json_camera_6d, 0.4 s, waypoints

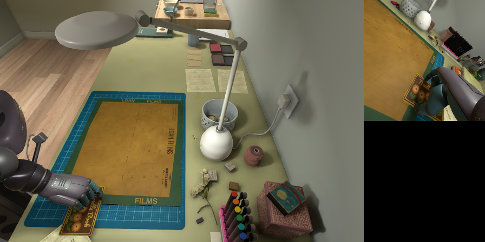R -281 222 579, -1 69 73, 100 0 2, 44, tips 14 7 124, 15 88 125, 6 44 71, -10 40 63, -21 39 57. Camera 1350, 2 -69 -73
{"arm": {"position": [-0.281, 0.222, 0.579], "rotation": [-0.018, -0.728, 0.685, 1.000, -0.004, 0.021], "gripper": 0.044, "thumb": [0.014, 0.007, 0.124], "index": [0.015, 0.088, 0.125], "middle": [0.006, 0.044, 0.071], "ring": [-0.010, 0.040, 0.063], "little": [-0.021, 0.039, 0.057]}}

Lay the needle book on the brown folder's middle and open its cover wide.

{"arm": {"position": [-0.279, 0.218, 0.576], "rotation": [-0.017, -0.733, 0.680, 0.991, 0.077, 0.108], "gripper": 0.040, "thumb": [0.015, 0.009, 0.124], "index": [0.015, 0.084, 0.126], "middle": [0.006, 0.044, 0.070], "ring": [-0.010, 0.041, 0.061], "little": [-0.021, 0.040, 0.056]}}
